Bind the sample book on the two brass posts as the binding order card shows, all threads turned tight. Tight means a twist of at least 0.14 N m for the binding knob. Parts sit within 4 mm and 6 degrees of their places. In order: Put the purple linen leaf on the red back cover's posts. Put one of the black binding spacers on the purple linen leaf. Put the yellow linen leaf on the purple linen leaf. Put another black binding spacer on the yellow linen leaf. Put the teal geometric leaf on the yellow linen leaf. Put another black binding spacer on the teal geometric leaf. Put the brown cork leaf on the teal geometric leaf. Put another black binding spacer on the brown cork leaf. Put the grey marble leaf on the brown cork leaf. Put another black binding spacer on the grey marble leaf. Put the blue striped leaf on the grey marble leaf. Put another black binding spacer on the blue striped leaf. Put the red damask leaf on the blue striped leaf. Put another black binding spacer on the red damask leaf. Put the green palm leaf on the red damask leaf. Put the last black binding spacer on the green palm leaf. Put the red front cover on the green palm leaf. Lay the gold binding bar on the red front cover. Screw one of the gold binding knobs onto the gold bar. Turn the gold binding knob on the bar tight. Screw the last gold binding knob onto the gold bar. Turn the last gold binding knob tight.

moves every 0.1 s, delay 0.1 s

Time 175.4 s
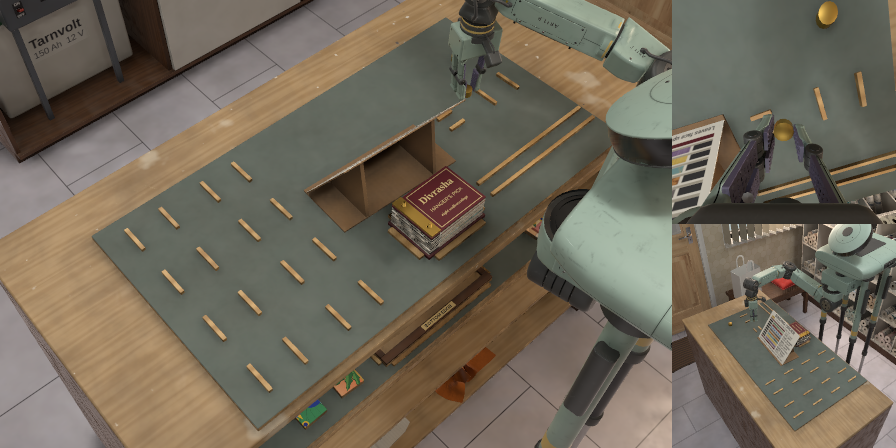C553 R565777543500600501592500539024e639733497

R519493443498473500500
R510493441499472500500
R498493442499471499500
R487493442499470499500
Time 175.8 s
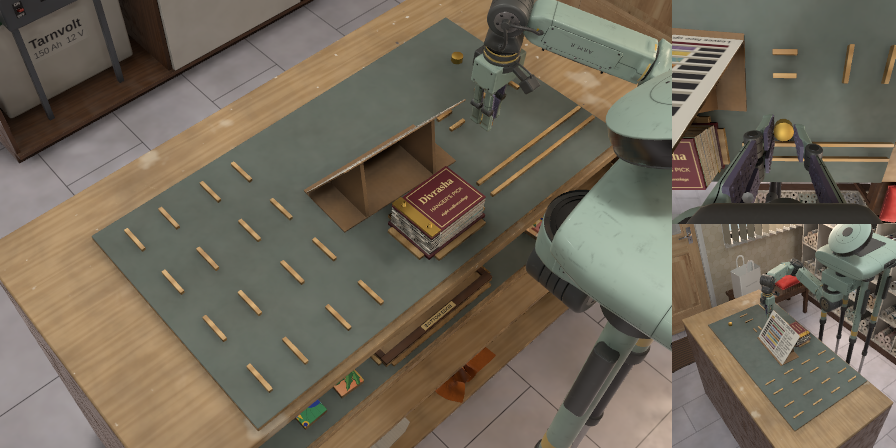C553 R572774520499600501571500570024e652735487

R476493447498471499500e490496509
R467493450499472500500
R459493455499474500500
R455494458499475500500
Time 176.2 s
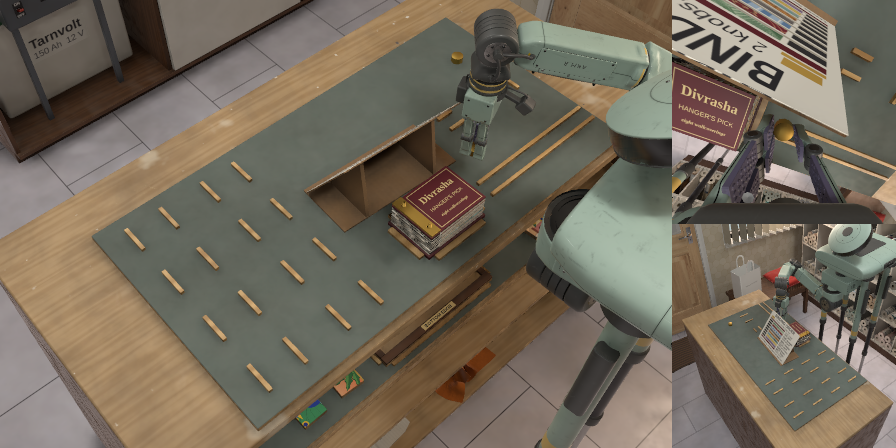C553 R561771499500600501538499592024e649734489

R453494460499475500500e453487527
R452494460499475501500e446492528
R454496461499477501500e442495525
R456499464499479501500e443495520
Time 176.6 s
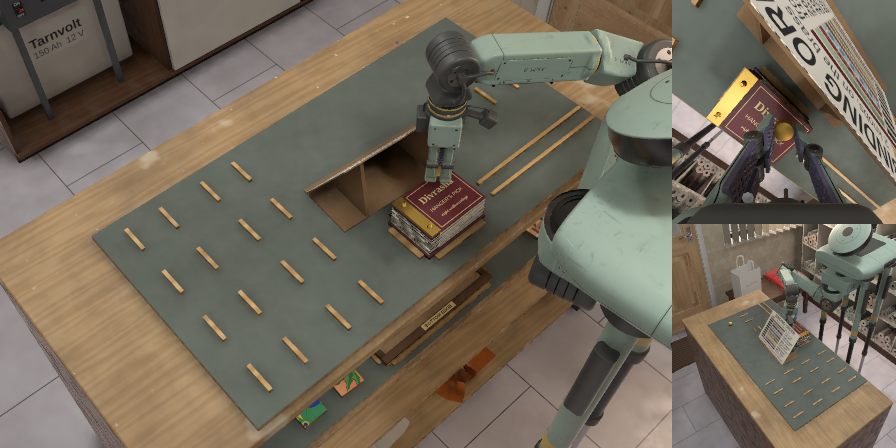C553 R542768483501600500505500600024e630729501

R465504471500486500500
R477506480
R489505490
R496502497499500501500
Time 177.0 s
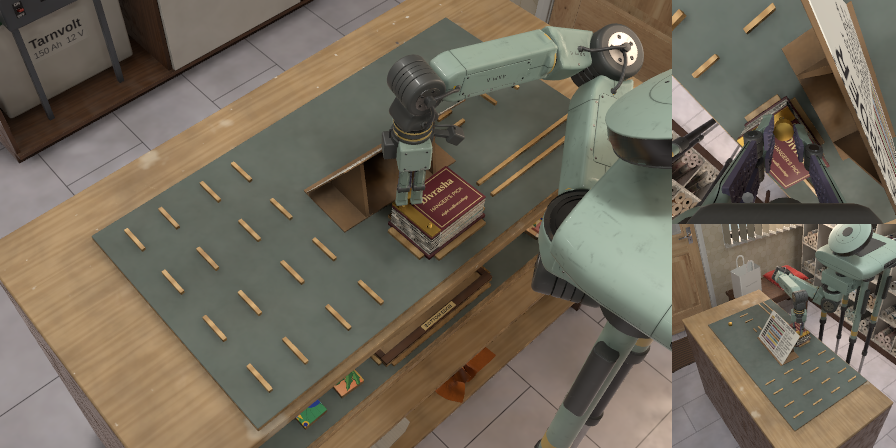C553 R529770472501600501489500599024e611726506

hold
hold
R500502500
R500503500
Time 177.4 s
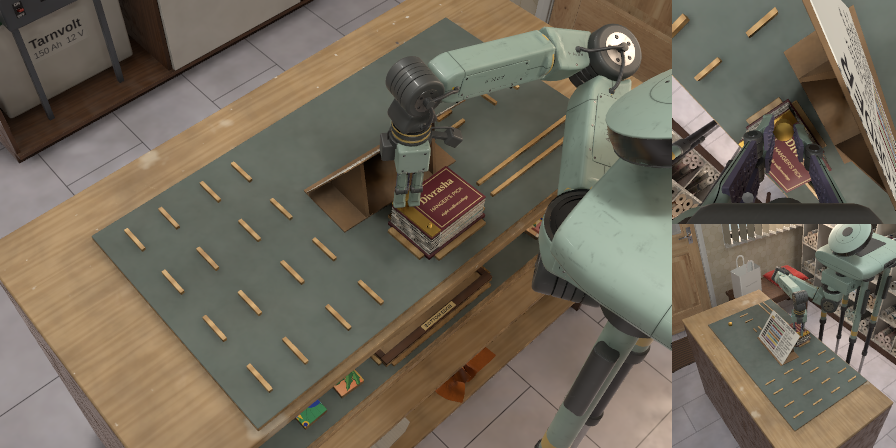C553 R529771472500600500489500599024e611727507

R500505500
R500505500500500501500
R500504500
hold
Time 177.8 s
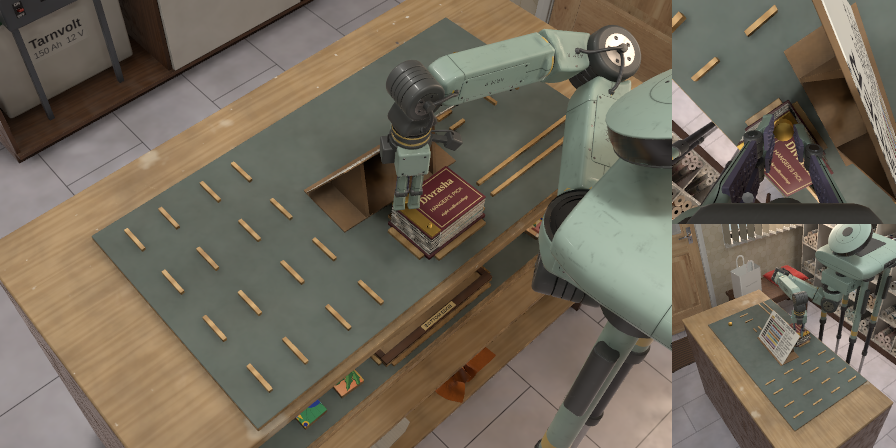C553 R529772472500600500489500599024e611728507

hold
hold
R500501500
R500502501501502500500
R500502501501513499500
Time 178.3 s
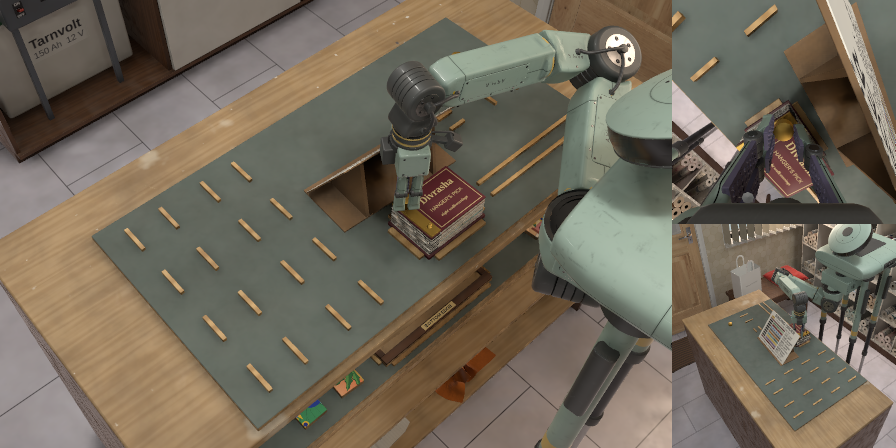C553 R529773472499600500489500599024e611728507

R499500501500527499500e505482492
R499500501500542500500e505485493
R499500501500551501500e504489494
R499500501500556501500e502496498
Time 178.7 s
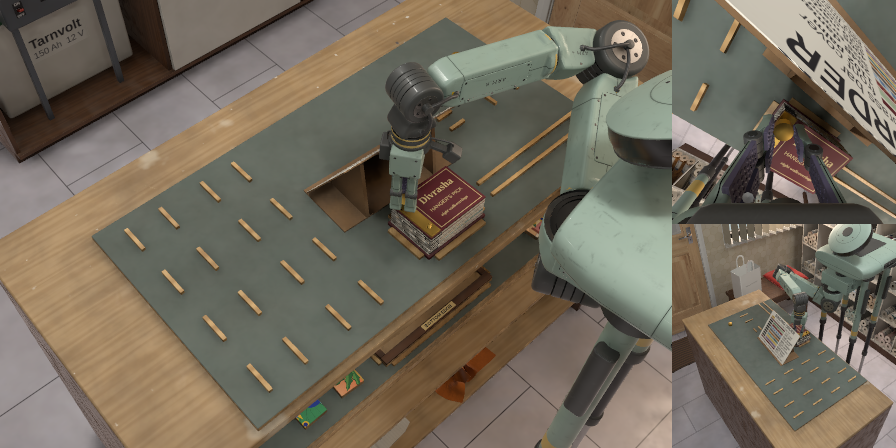C553 R529773472500600500531500595024e612723505

R499500501500556500500e500501501
R499500501500558501500e500503501
R499500501500558501500e501501500
R499500501500558501500e501501500
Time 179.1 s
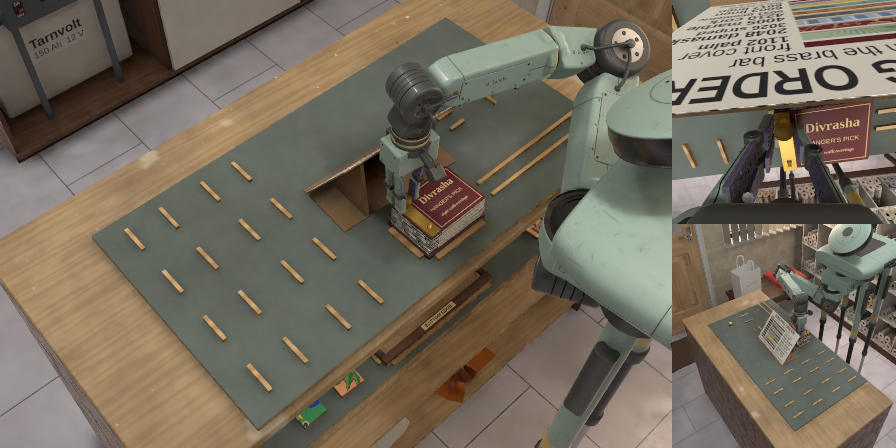C553 R529773472501600500589500545024e612723505

R499500501500557501500e501501500
R499500501500557501500e501501500
R499500501500557501500e501499499
R499500502501558501500e501498499
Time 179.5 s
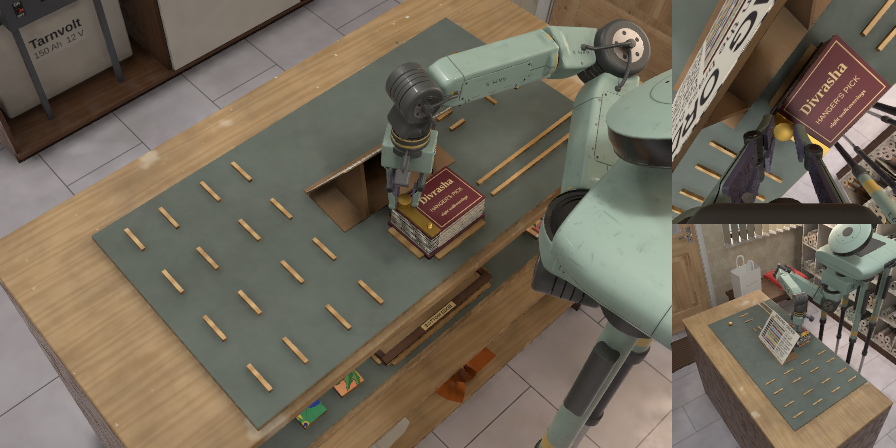C553 R529773472501600500591499458024e613722505

R499500502501557501500e501500500
R499500502501557501500e500504502
R499500502501558501500e501499499
R499500502501556501500e502497498
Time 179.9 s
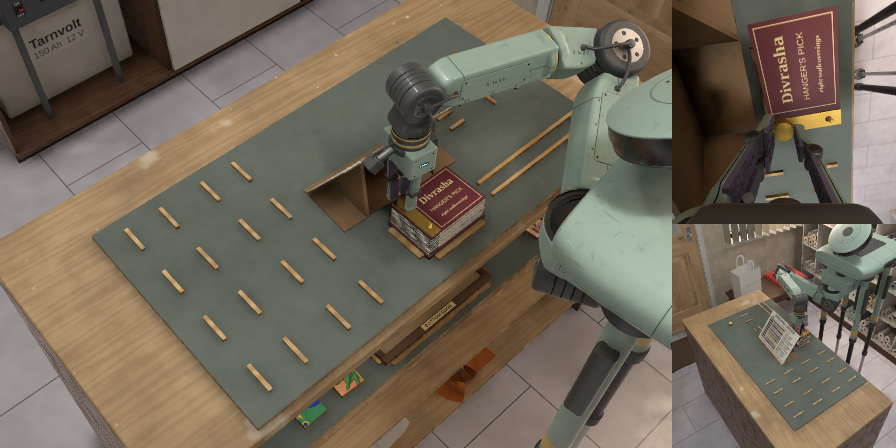C553 R529773472500600499534499406024e613723505

R499500502501557500500e499500500
R500500502501557500500e499504502
R500500502501557500500e501498499
R500500502501557500500e501498499
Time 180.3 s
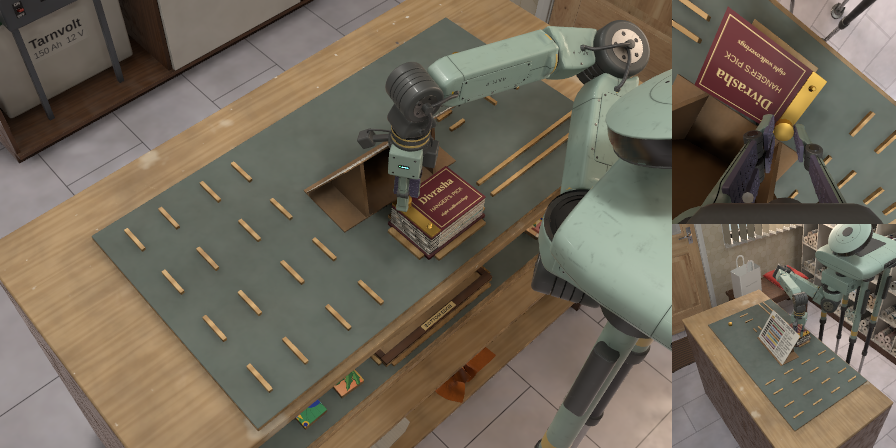C553 R529773472500600499466499406024e612723505

R500500501501558500500e500500500
R500500501501558500500e501497499
R500500501501558500500e500497499
R500500501501556500500e499500500
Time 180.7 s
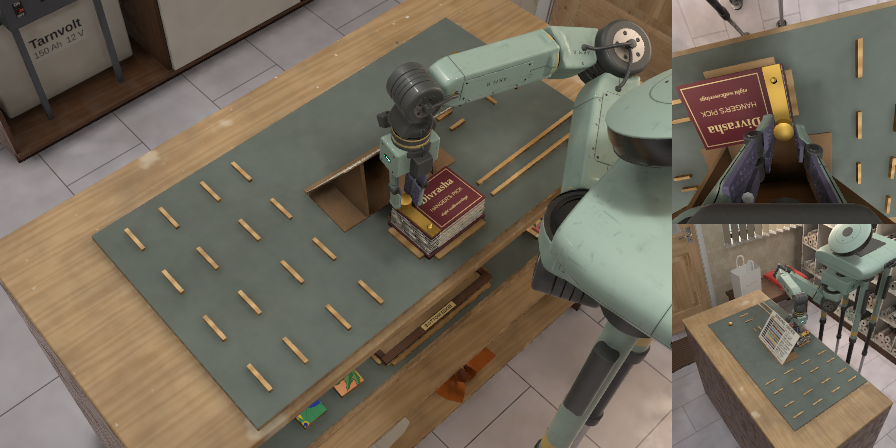C553 R529773472500600500409500459024e613723505

R500500501500556500500e499501500
R500500501500557500500e499500500
R500500501500556500500e504490495
R500500501500547500500
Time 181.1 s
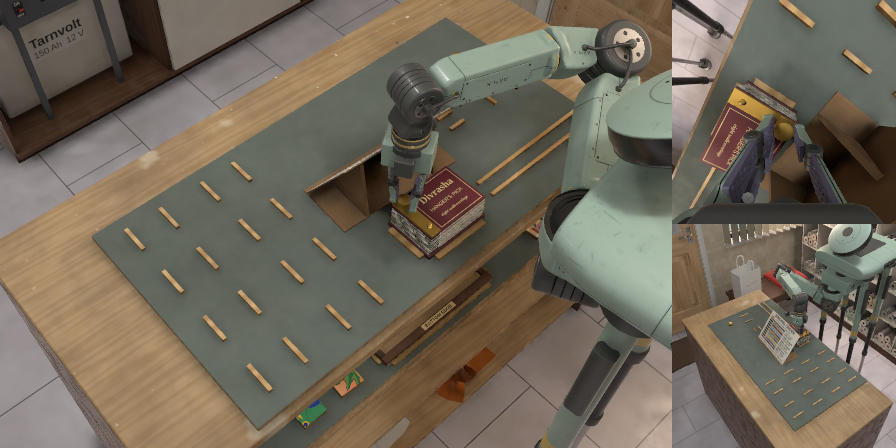C553 R529773472500600500407500536024e613723505

R500500501500538500500e504486492
R500500501500522500500
R500499501500509500500
hold
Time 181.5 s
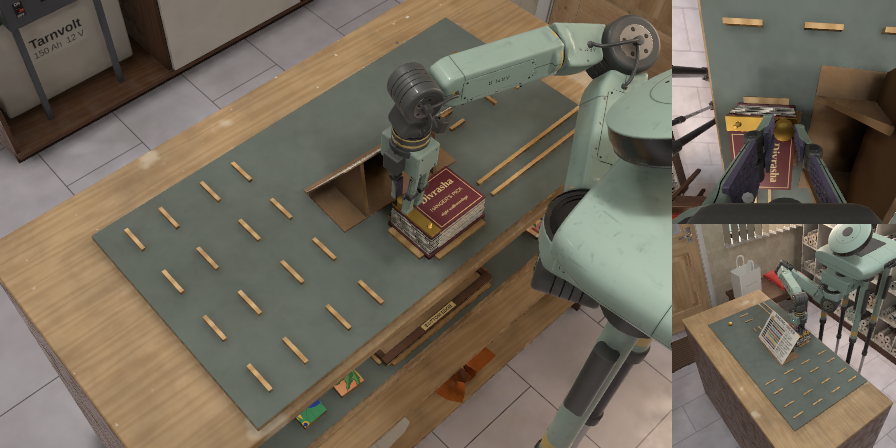C553 R529773472500600500432500573024e614718502

hold
R499500501500486500510e496510506
R499500501500471500509
R500500501500457500500
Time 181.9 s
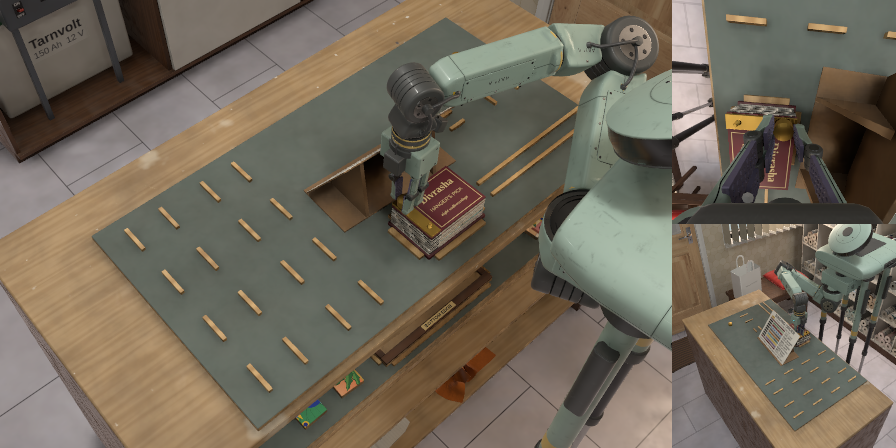C553 R529773472500600500420500560029e613721504

R500500500501449500500e487529514
R500500499501444500500
R500500499500443499500e492515507
R500500500500443499500e498502501
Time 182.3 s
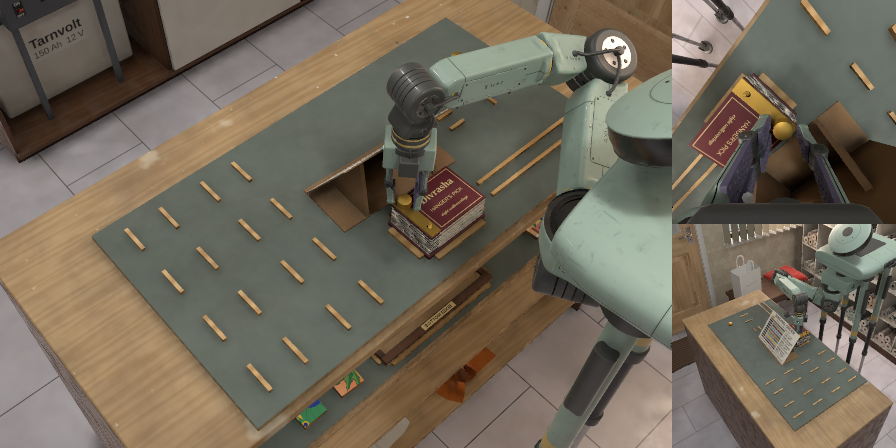C553 R529773472499600500400499499033e610730508

R500500500500443500500e499503501
R500500500500443500500e500502501
R500500500500444500500e501497499
R500500500500444500500e501500500
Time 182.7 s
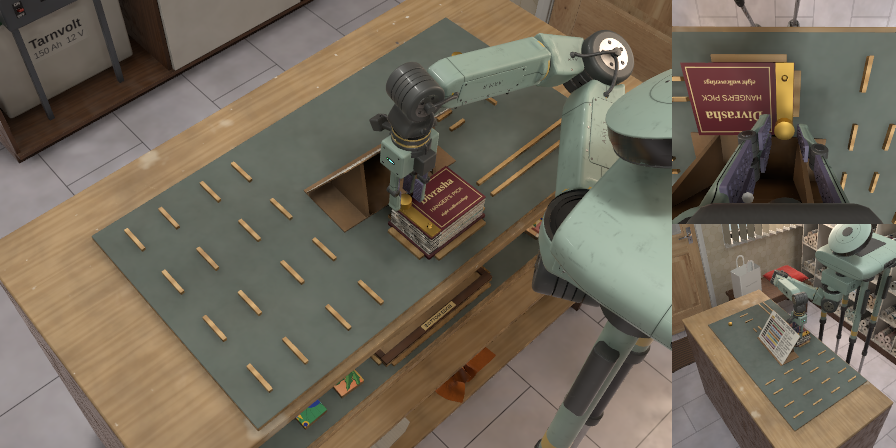C553 R529773473500600500431500428033e609732509

R500500499500443500500e500500500
R500500500500443500500e499497498
R500500500500443500500e499500500
R500500500500444500500e500500500
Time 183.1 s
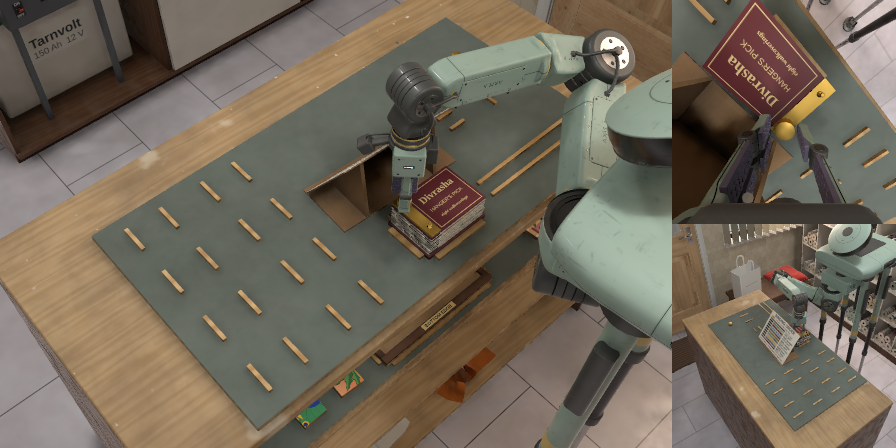C553 R529773472500600500504500400033e610731509

R500500500500444500500e498503501
R500500500501443500500e498501500
R500500500500442500500e500498499
R500500500500444500500e500500500
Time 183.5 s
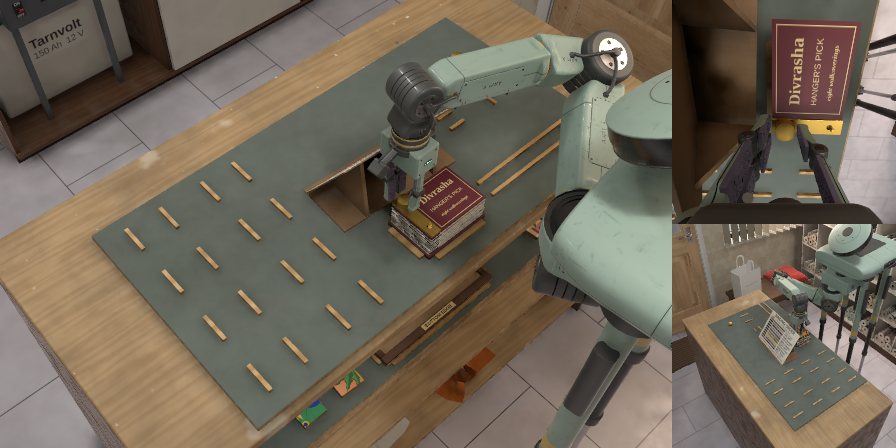C553 R529773472500600500575500434033e609732509

R500500500500445500500e500501500
R500500500500444500500e501498499
R500500500500444499500e500498500
R500500500500444500500e499500500
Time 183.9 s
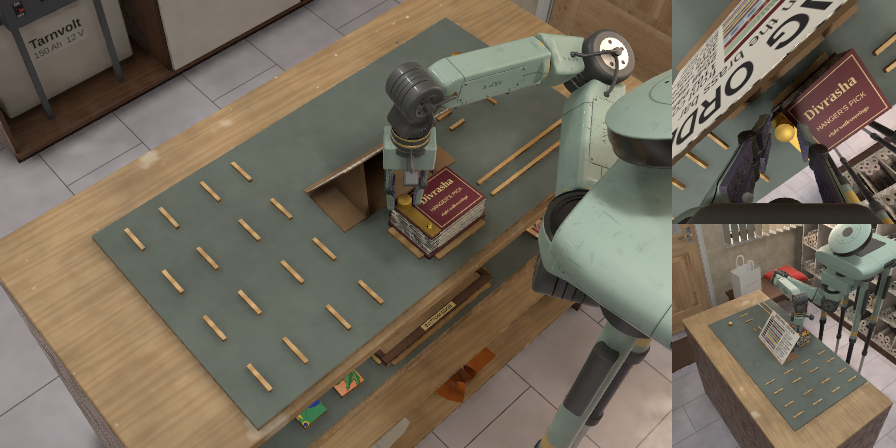C553 R529773472500600500600500507033e609731509

R500500500500444500500e501497499
R500500500500443500500e500500500
R500500500501444500500e499500500
R500500500500451500500e499505502
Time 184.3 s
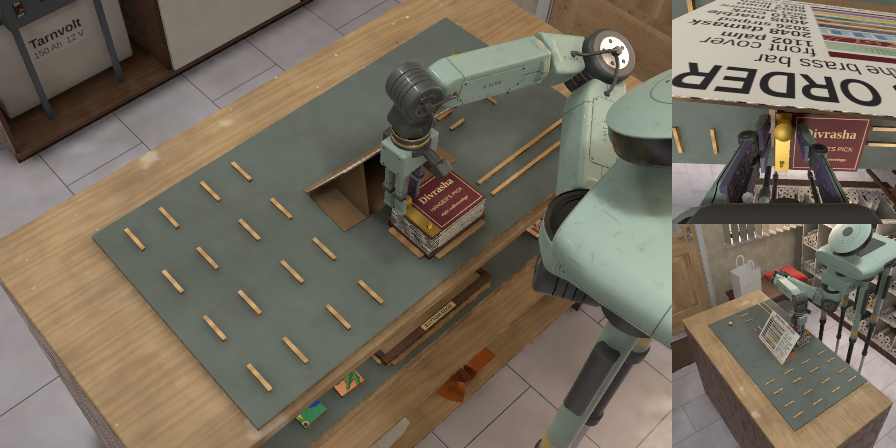C553 R529773472500600500566500576033e609731509

R500500500500464500479e502495498
R500500500500492500500e505486494
R500500500500519500500
R500500500500540500500
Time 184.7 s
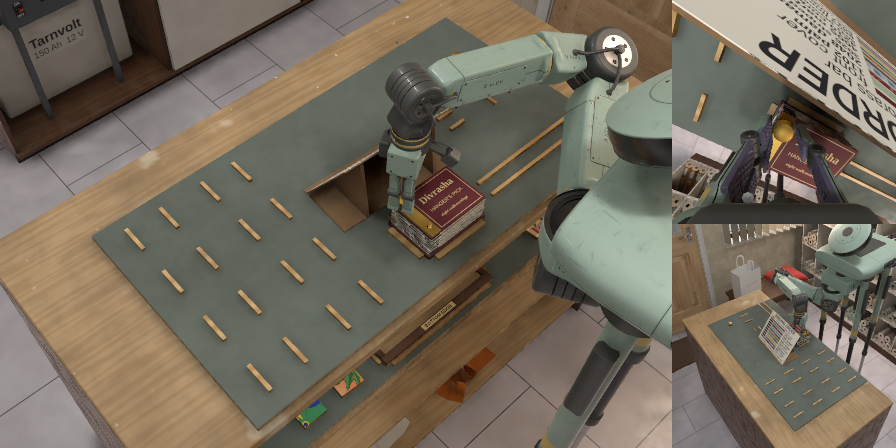C553 R529773472500600500537500593026e610729508

R500500501500552500500e506483492
R500500501500557500500e504488494
R500500500500558500500e502495497
R500500500500558500500e500501500
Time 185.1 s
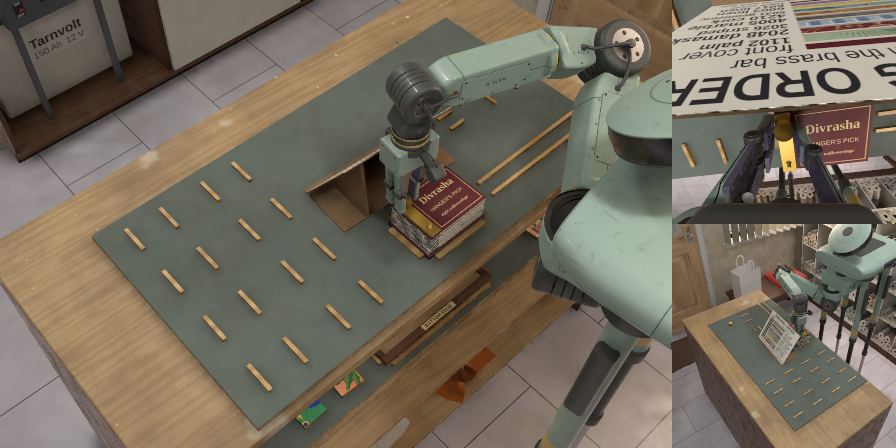C553 R529773472500600500589500546024e613723505

R499500500500558500500e499505503
R499500500500557501500e500502501
R499500500500558501500e501500500
R499500501500557500500e501499500
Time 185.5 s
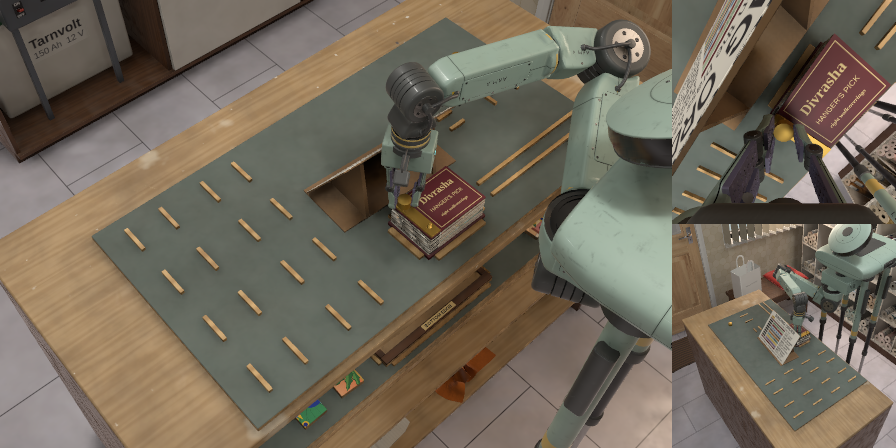C553 R529773472500600500594500467024e613723505

R499500501500558500500e501499499
R499500501501557501500e501500499
R499500501501557501500e499505502
R499500501501558501500e500499500
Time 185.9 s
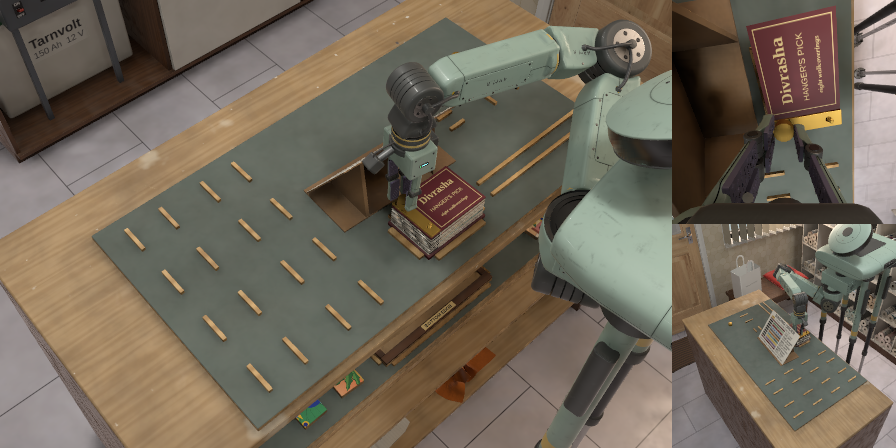C553 R529773472500600500542500409024e613723504

R499500501501558500500e502496499
R499500501501557501500e500499499
R499500502501558501500e499505502
R499500502501558500500e500498499
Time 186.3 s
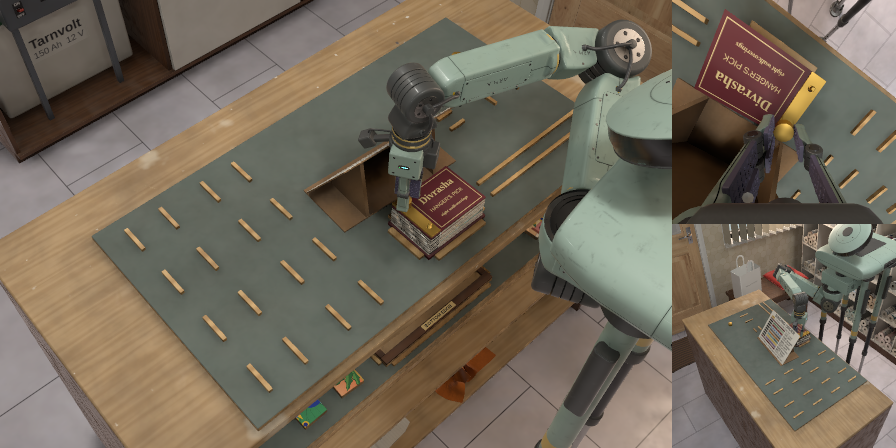C553 R529773472500600500462500407024e613723505

R499500502501557500500e500497499
R499500502501557500500e500499500
R499500502501558500500e500500501
R499500502501558500500e500499500
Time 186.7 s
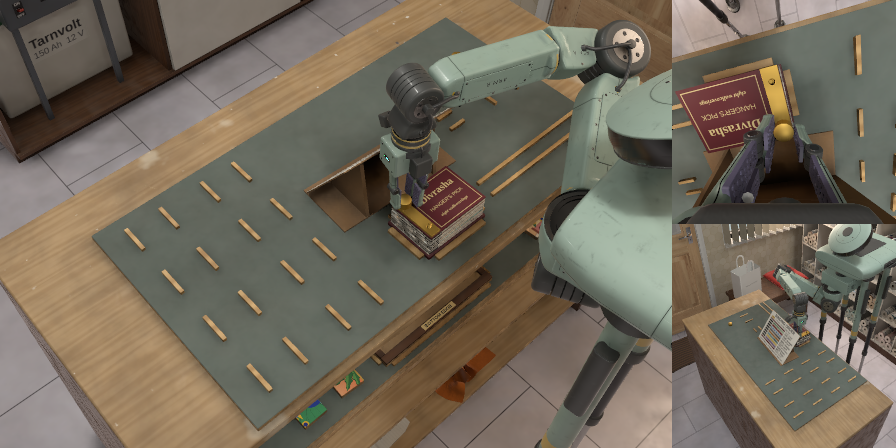C553 R529773472500600500404500473024e613723505

R500500502501557500500e501498499
R500500502501557500500e503493496
R500500502501556500500e505485492
R500500502501549500500e503492496
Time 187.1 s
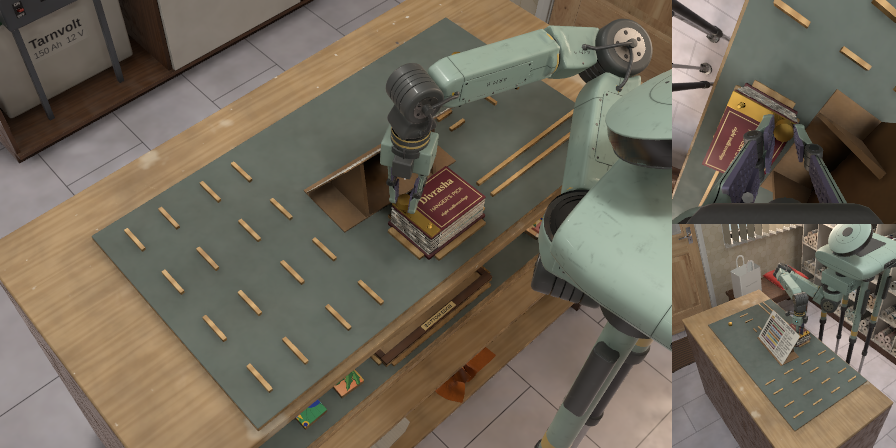C553 R529773472500600500409500541024e613722504

R500500502501538500500
R500500502500522500500e501496498
hold
hold
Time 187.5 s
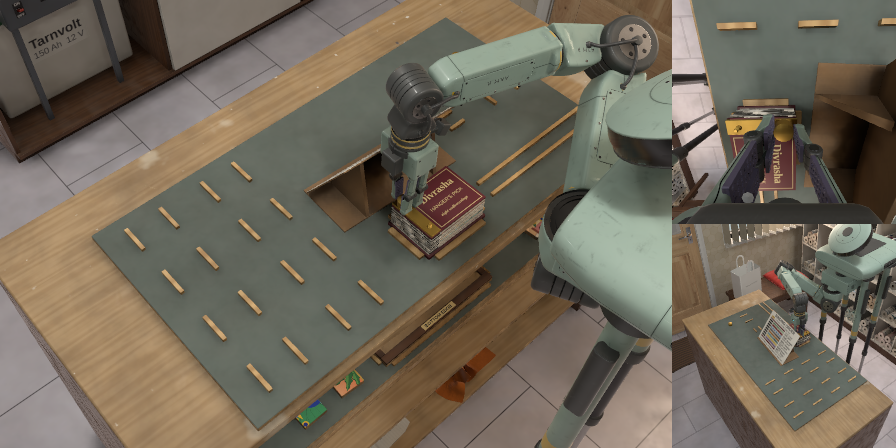C553 R529773472500600500437500578024e614718502

hold
R500500501501486500510
R500500501501471500509
R500500501500456500500e492527514
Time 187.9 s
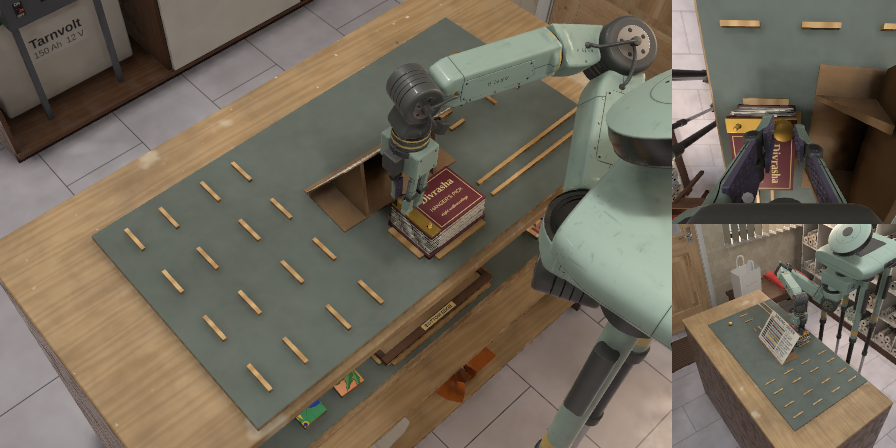C553 R529773472500600501429499570027e614719503

R500500500500447500500
R500501500500443500500
R500500500501442500500e492515506
R500500500501443499500e498503502
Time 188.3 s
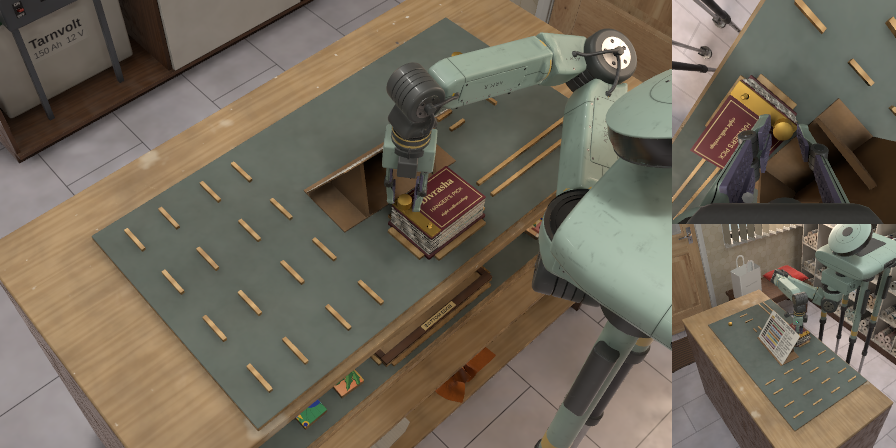C553 R529774472499600500400499494033e610732509

R500500500500443500500e500498499
R500500500500442500500e500501500
R500500500500443500500e500501500
R500500499500442500500e500500500
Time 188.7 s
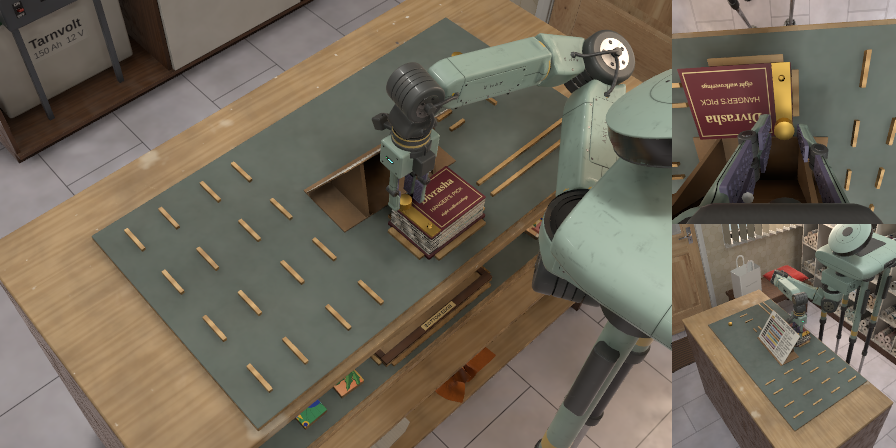C553 R529773473499600500428500430033e610732509

R500500500500443500500e500498499
R500500500500442500500e500498499
R500500500500442500500e500500500
R500500500500442500500e500500500
